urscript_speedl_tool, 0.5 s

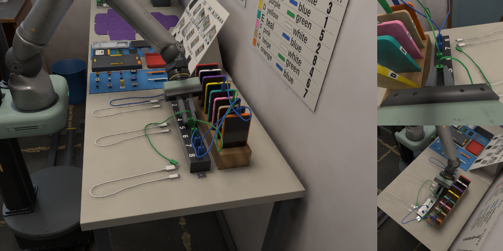R 24 560 806, 25 59 -76, -96 7 -27, 15. Base. Camera 621, 2 59 81, 100 -4 0

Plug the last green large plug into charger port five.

speedl(in_tool([-0.013, 0.000, 0.010, 0.00, 0.00, 0.00]), a=5)
rq_move(255)
set_base([0.000, 0.000, 0.000])
